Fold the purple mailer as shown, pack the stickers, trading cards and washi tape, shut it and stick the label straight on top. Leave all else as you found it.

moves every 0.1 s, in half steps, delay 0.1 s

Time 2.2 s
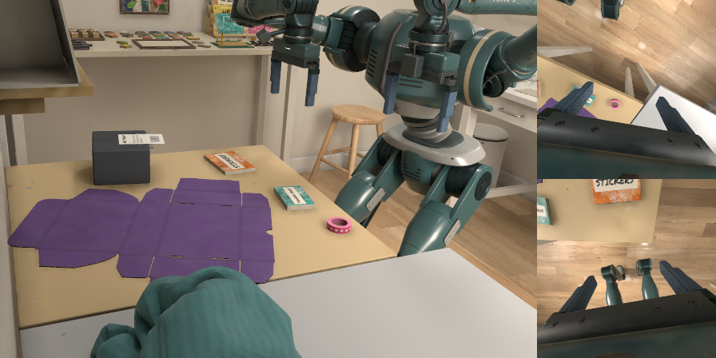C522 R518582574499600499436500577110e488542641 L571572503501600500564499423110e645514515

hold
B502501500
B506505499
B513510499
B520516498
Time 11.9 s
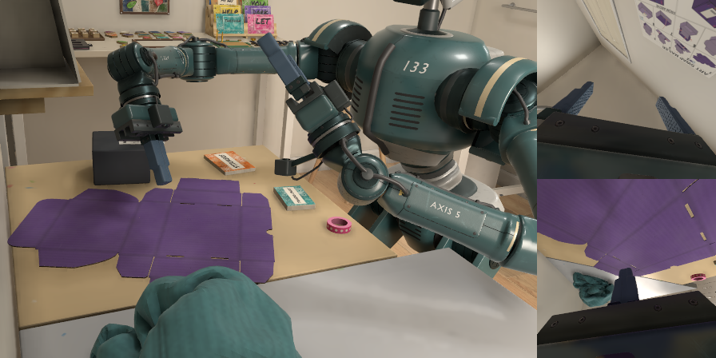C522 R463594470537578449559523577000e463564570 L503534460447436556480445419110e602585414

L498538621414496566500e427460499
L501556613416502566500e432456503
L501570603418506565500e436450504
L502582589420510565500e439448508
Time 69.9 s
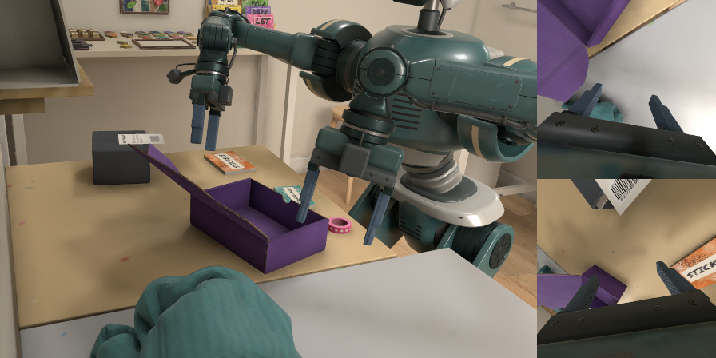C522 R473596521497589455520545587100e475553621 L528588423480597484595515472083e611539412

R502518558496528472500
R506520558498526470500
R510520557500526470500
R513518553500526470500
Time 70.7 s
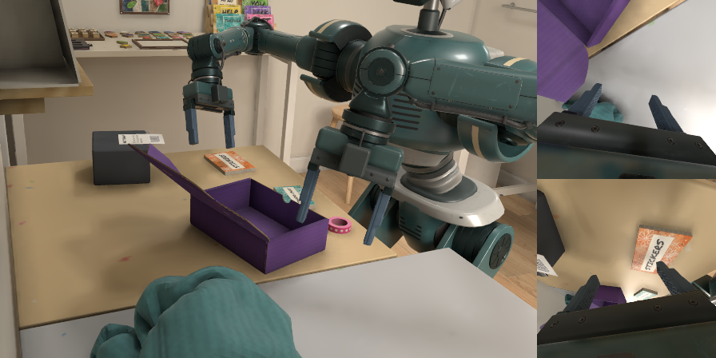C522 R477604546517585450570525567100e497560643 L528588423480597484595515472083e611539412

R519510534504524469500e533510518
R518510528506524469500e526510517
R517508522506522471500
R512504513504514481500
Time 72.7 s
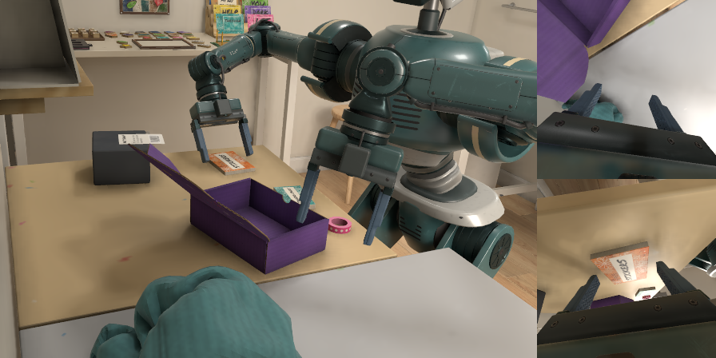C522 R484613551531581450585500553100e500561645 L528588423480597483595515472083e611539412

R500500500
R498500500500500500470
hold
hold
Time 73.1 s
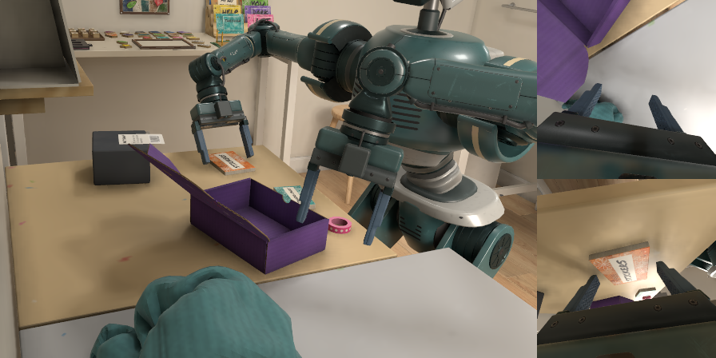C522 R484613550531581450585500553097e500561645 L528588423480597483595515472083e611539412

hold
hold
hold
R500496502 L499502506
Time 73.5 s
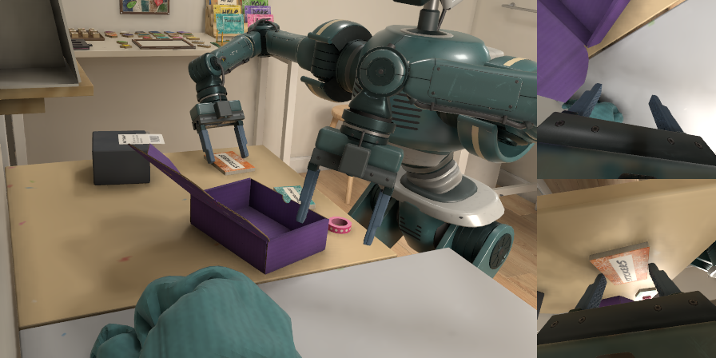C522 R484613550531581450585500553074e500561645 L528588423480597483595515472083e611539412

R497478506 L499506540
R491456509 L499512581
R487440492500498500500 L499514601508494499500e463482507
R486436468500496500500 L498514605516488500500
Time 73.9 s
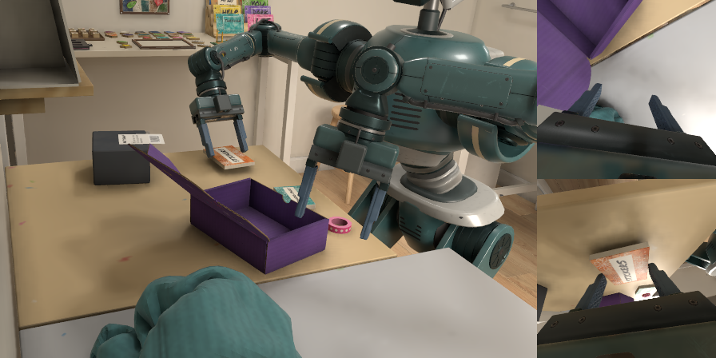C522 R483607552531581450585500553074e500561645 L527590434480597484595515472083e606537413

R488448439500496500500 L498514605524484501500
R494464420500496500500 L500516609528482500500
R500476409500496500500 L500518611530480498500
R502484405500496500500 L497520613530480498500e449496511
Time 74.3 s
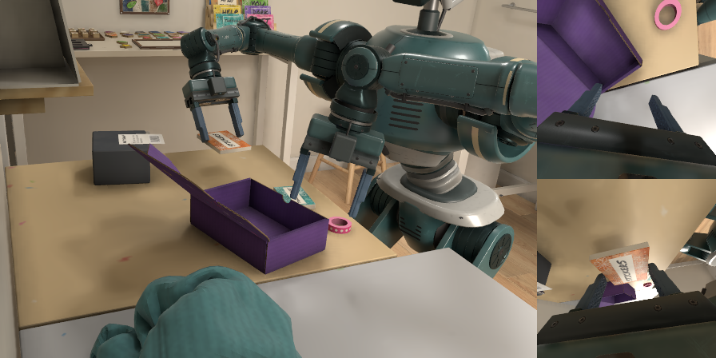C522 R482597538533581452583500556074e485558634 L527593457481598498598518487083e597536414

R503490403500496500500 L495522614530480496500e443498514
R507492402500496500500e438474413 L493524612531478494500e441504514
R509494400498496500500 L490528608531478494500
R509496400498496502500 L487530603529480494500
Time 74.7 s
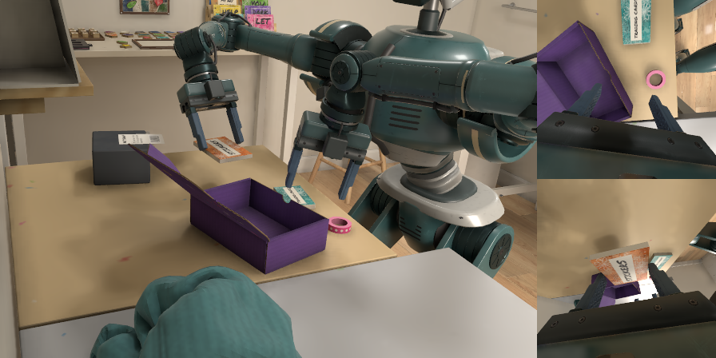C522 R483595517535581453581499559074e471553615 L526598481484597517599515507083e584536418

R513500399500496500500 L486532595529480492500
R515500399500496500500 L483532585529480492500
R519500401498496500500e475486400 L483530569529480490500
R522502404498496502500e483486401 L483528553527482490500
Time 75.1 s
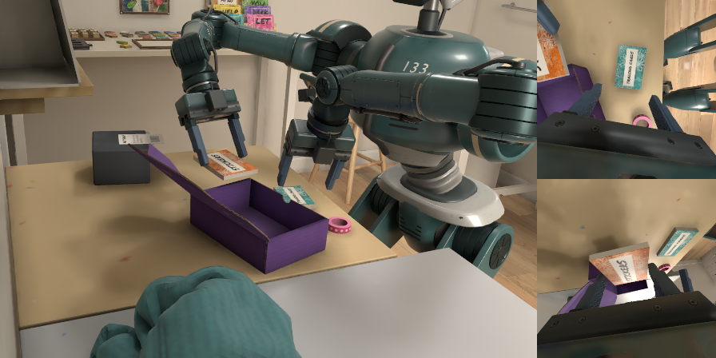C522 R487594495536581454579499561074e464550593 L522605500485593535597506524083e572543421

R524502410498496502500e490490407 L490516530517490494500
R527504416500494500500e496492410
R533504427e500498423
R538504438498496500500e504498435 L500500498
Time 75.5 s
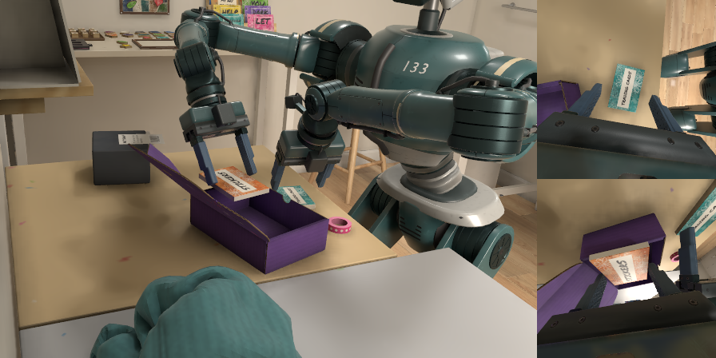C522 R492595478538581455577499564074e463549578 L521608506487589543595500530083e570546421

R543502460498496500500
R542502478500496500500
R527500492
hold
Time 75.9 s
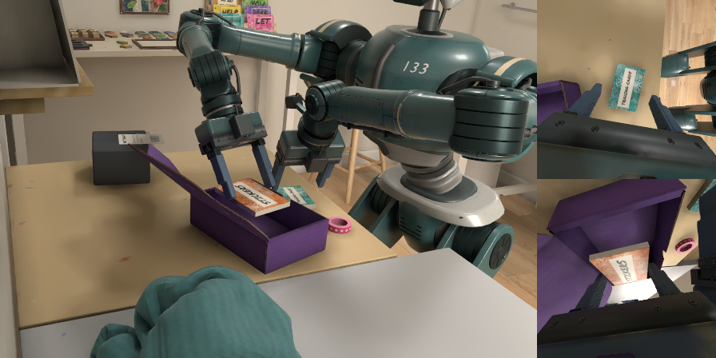C522 R501595469539581456575500566074e464548567 L521608506486589543595500530083e570546421

hold
R500500500
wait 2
R502542500 L497524508502502500500
R502580498 L496544515502506500500
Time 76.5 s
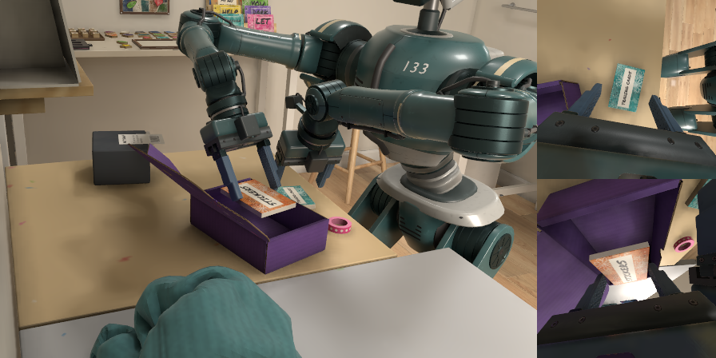C522 R502596469539581456575500566074e464549566 L521608506486589543595500530083e570547421

R502582500500498500500 L496542515500506500500
R500554500 L497524510500502500470
R500534502 L499510506e493496505
R500522500 L498504502500500500500e496496503
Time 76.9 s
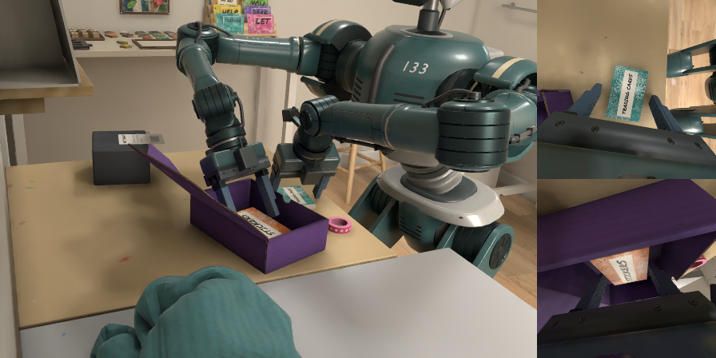C522 R502610468540581457574500567074e464555565 L520615508488589544596500527080e567550423

Le498496502
R500504500500500500510
hold
R500496500 L502496498
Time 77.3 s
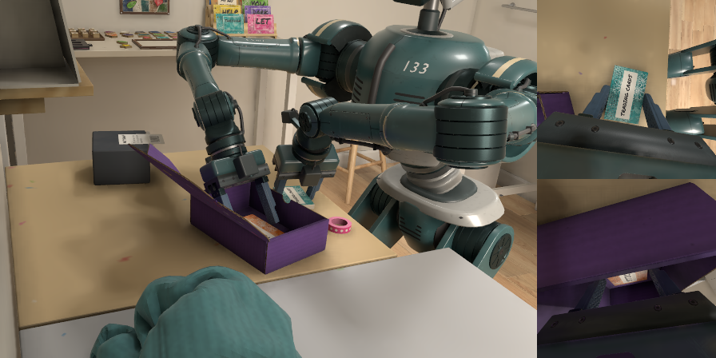C522 R502613469540581457574499567080e464557565 L520616509488589544596500527058e566550423

R500476500 L503476494
R498456500 L503458490
R500430498 L501466492
R494416501e503456508
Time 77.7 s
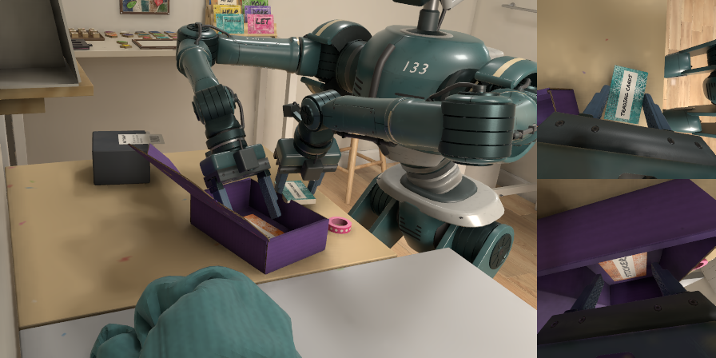C522 R502608468540581456574500567084e464555565 L520611507488589544596500527058e568547422

R469430508 L500498500
R444456519500500500486 L499496496500498500500
R437472545502500502500 L497470478498488500500
R446474566504500503500 L492444457498478500500
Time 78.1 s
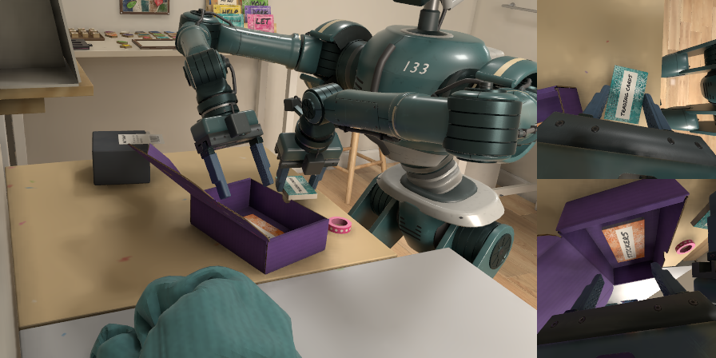C522 R496594470539581457574500567079e464549569 L520609507488589544596500528058e569547422

R456476580507500505500 L482440438498472498500
R459480584507500505500 L470454425500470498500
R459484588507500505500 L461470416500470500500
R461484588507500505500e512492575 L456484411500470500500e538498485
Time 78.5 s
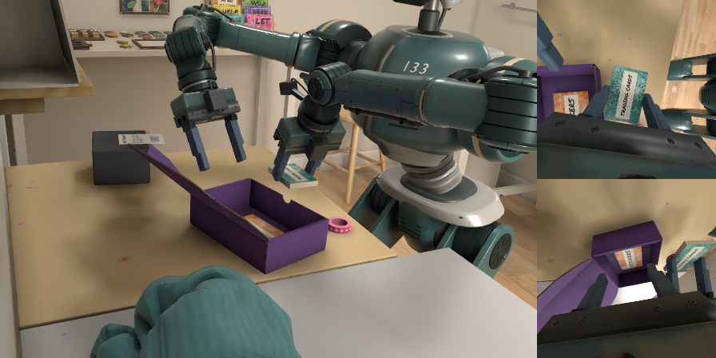C522 R485589486537584460574500567070e463548584 L516598494480589540589500545058e579542418

R465488585507500505500e515492571 L450496414500472500500e527500488
R466492579507500505500 L451504420500474502500
R469498569509500505500 L457508433500480502500
R475500554507500505500 L465508446500488502500
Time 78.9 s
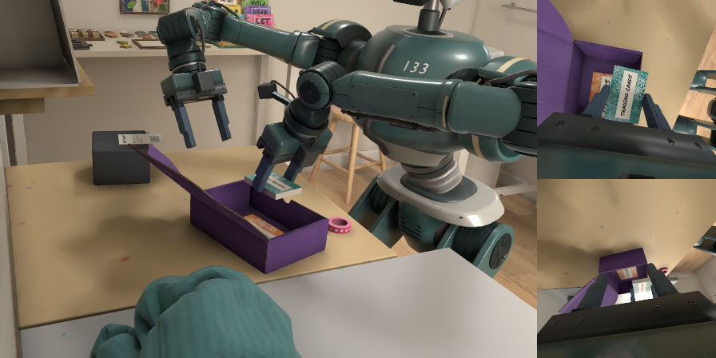C522 R477587504533587463575500567070e466547599 L507596476472589536578500563058e585542415

R486500530504498503500 L480504468
hold
hold
L500500500
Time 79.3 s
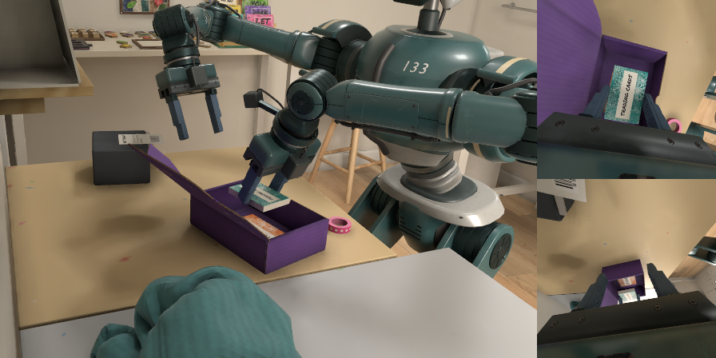C522 R474586512531589466574500567070e467547604 L502598469469589534574500567058e585544415

hold
hold
L500534500
L500566500
L500570500
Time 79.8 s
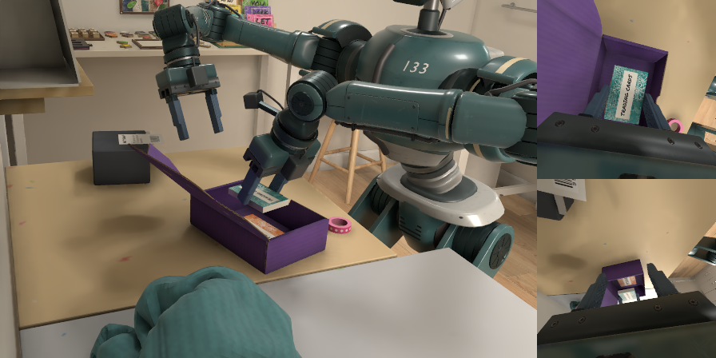C522 R474586512531589466574500567070e467547604 L502600469469589534574500567058e585545415

R506502499 L500552500
R537510491501496504500 L500534500
R570518481503490508500 L500522500e498502500
R590520480506484511500 L500510500
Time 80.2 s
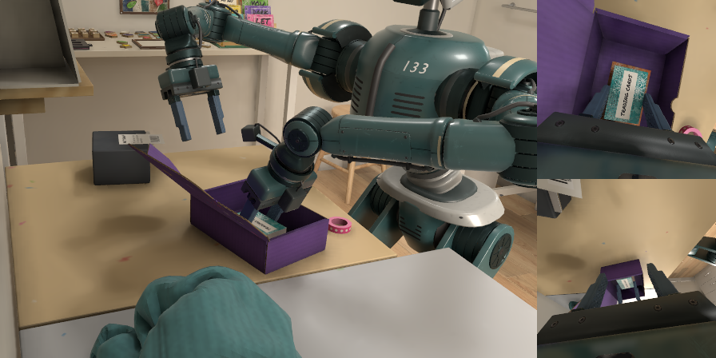C522 R479588510530590467573501569070e467547602 L502612469469589534575500567058e584551414

R595522485508480511500 L500502500500500500510
R597522489508480511500e492478453 L500500500500500500509
R600522491506480511500e494474442 L500496500
R601522489506478511500e495472430 L500478500
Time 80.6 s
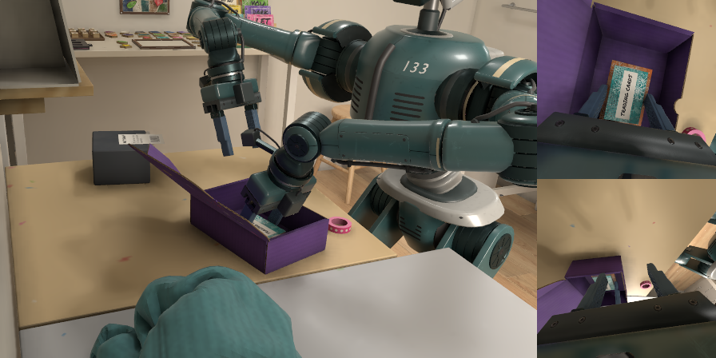C522 R496592508526593475564503577070e465544595 L502613469470589534575500567067e583550414

R601526487507478509500 L500458500
R598526479507480509500 L500438500
R597526469507480509500 L502426498502498500500
R587526454507478509500 L501432492510488503500
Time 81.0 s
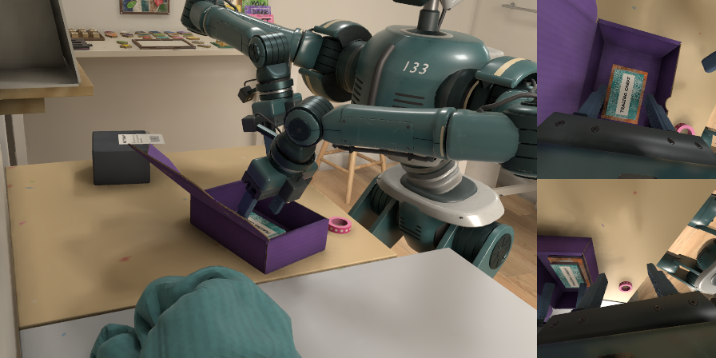C522 R520598504521597484549504587070e466537570 L502603469469589534574500567067e585546415

R573526442507478509500 L502444482519478508460
R556524434509478509500e541494380 L506460467524472511500
R539522430507480507500e543500398 L510472454526472511500
R524518434505488505500 L513482446526474511500
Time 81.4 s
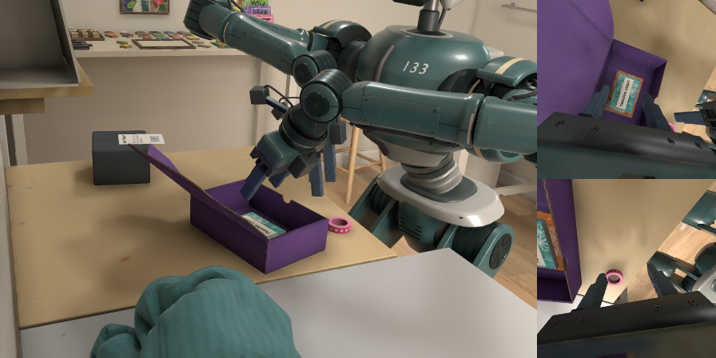C522 R534603493517598493536501593070e472536549 L503593465460583539565495576054e593546413

R513514446 L513488442527474509500
R506506469 L514490440529476508500
R503502490 L514492438529476508500
L514492438529478508500
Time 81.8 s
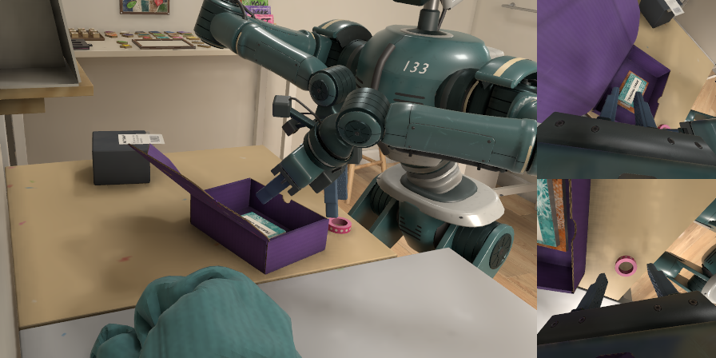C522 R538606482515599496531499595070e478538537 L506590453447571546550483585027e608552410

L514492438529478508500
R498500500 L514490438531480508500
L512490440533480508500
L510488440533482506500
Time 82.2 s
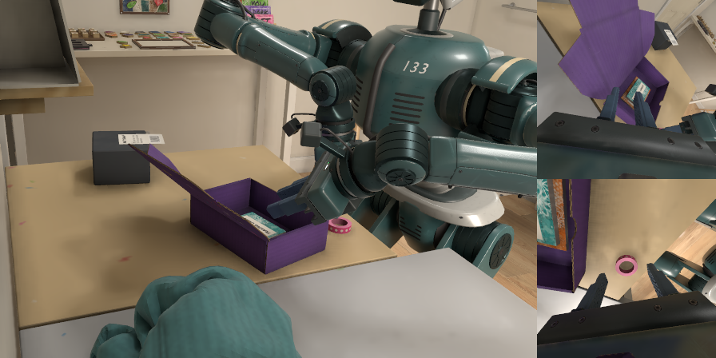C522 R538606482515599495531500595070e478538537 L509587438433554551536464586027e622559411

L511488442533484506500
L509490448533484506500
L508490453535484505500e517512504
L507490459535486507500e517506504
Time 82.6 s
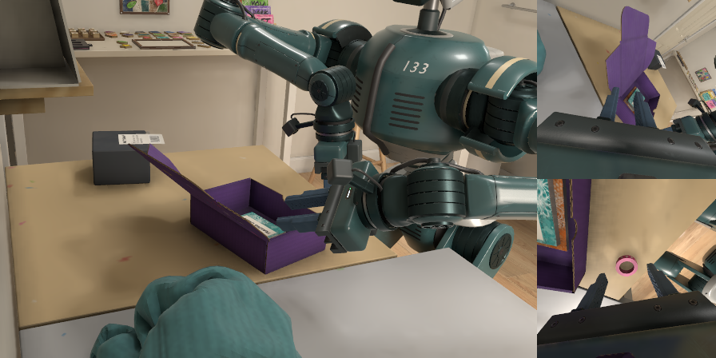C522 R538606482515599495531500595070e478538537 L512585426425538553528445579027e627563412

L506492467533488506500e510508503
L502496482521494503500
L501498494508498501500
hold
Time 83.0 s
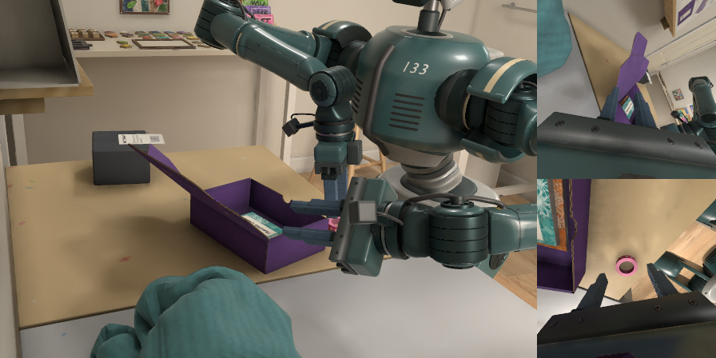C522 R538606482515599495531500595070e478538537 L513584420420525554525432569027e628564412

L500500502
hold
hold
hold
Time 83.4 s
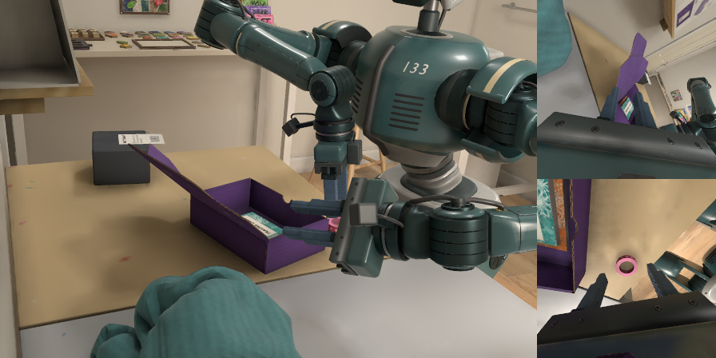C522 R538606482515599495531500595070e478538537 L513584420420525554525431568027e628564412

R506524497
R509546495
R508546497
R504528499
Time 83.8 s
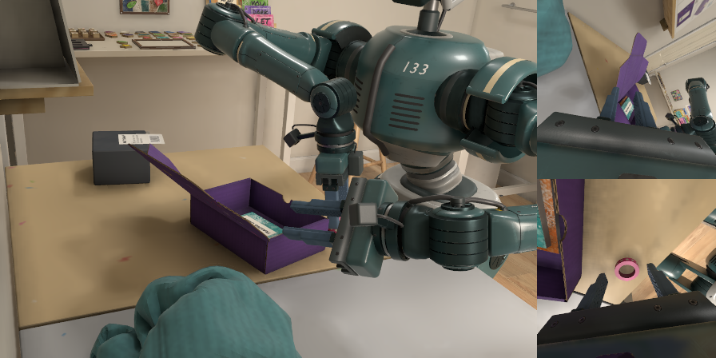C522 R539613481515599496531500595070e478542535 L513584420420525554525431568027e628564412

R502512500
hold
R500500500
R500500500500498500470
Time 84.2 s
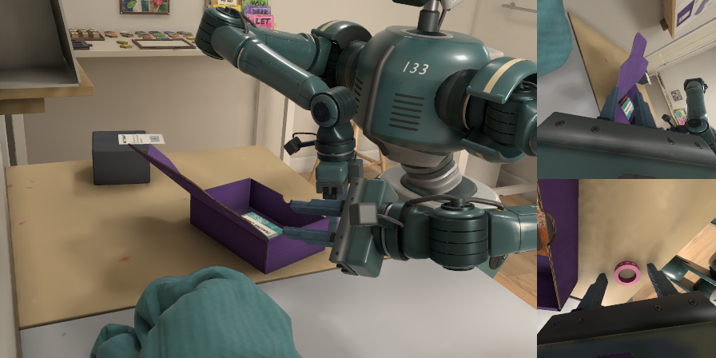C522 R540615481515599495531500595070e479542534 L513584420420525554525431568027e628564412

R500500500
hold
hold
hold
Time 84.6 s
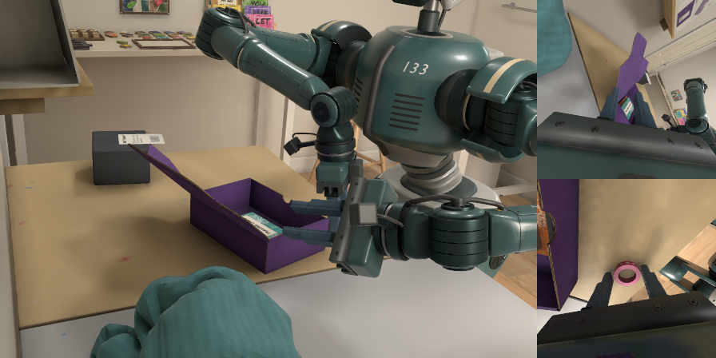C522 R540615481515599496531500595045e479542534 L513584420420525554525431568027e628564412

hold
R500496500
R498476500
R494452499500504500500
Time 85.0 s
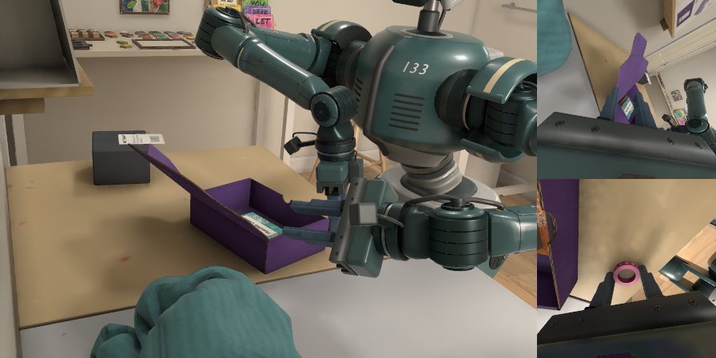C522 R540614482515599496531500595043e479542534 L513584420420525554525431568027e628564412

R479436497500512500500
R460432491500522500500
R441442484500528500500e489468536
R426456477500528500500
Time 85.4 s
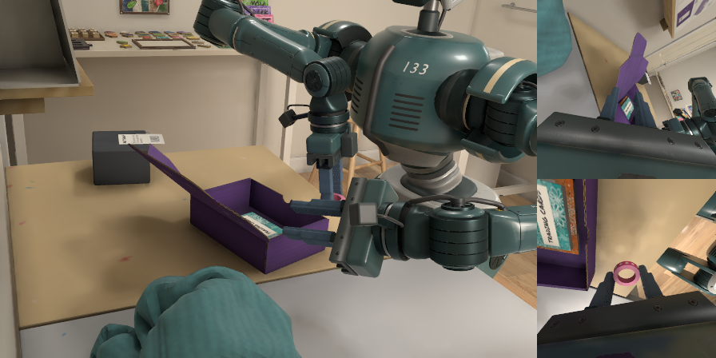C522 R532599480514599493544500590043e477535541 L513584420420525554525431568027e628564412

R416474475500528502500
R413486471500528500500
R413496469500528500500
R419504468500528500500
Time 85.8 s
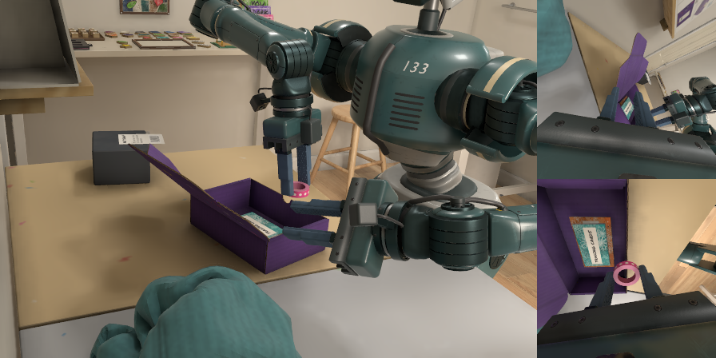C522 R514595473513599491561500579043e474535546 L513584420420525554525431568027e628564412

R430508471500528502500
R445508477500526502500
R470504486498516500500
R489502495498506500500
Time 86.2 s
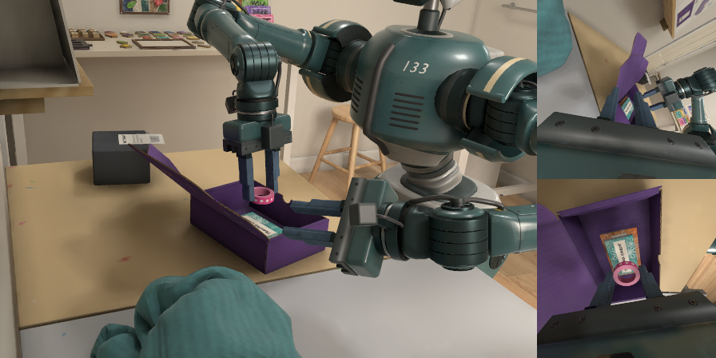C522 R502597468511599489574500567043e473537546 L513584420420525554525431568027e628564412

hold
hold
hold
R502520500
R500542502
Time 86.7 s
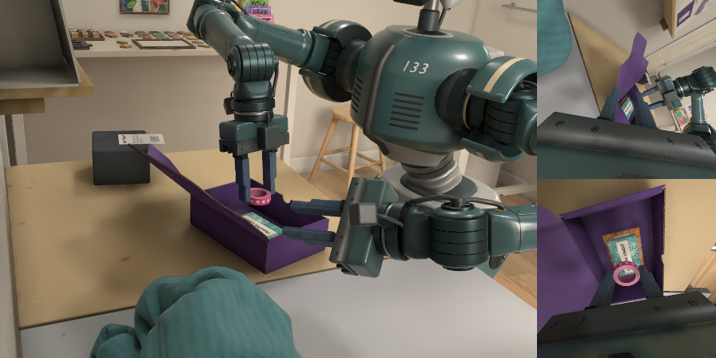C522 R502597468511599488574500567043e473537546 L513584420420525554525431568027e628564412

R500550502e497518494
R500546502e499514494
R502534500
R500522500
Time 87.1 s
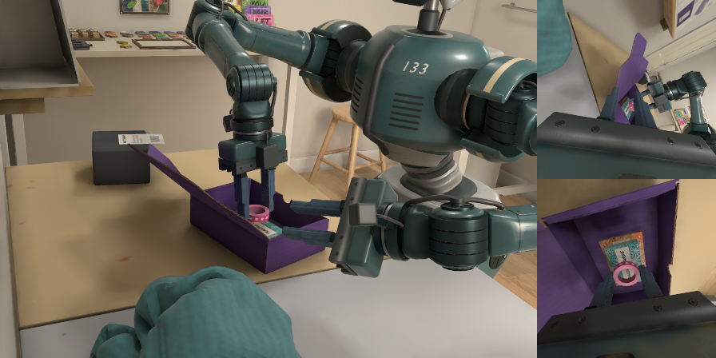C522 R502606469510599488574500567043e472540545 L513584420420525554525431568027e628564412

R500510500
R500502500500500500510
hold
R500494500
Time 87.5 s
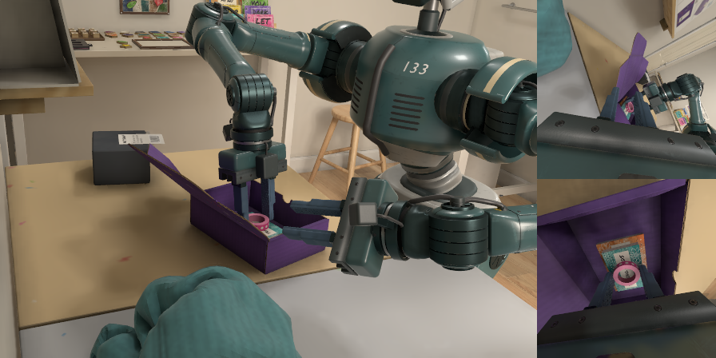C522 R502609468511599488574500567049e472542545 L513584420420525554525431568027e628564412

R500478500
R500460500
R500452500
R498450500498500498500
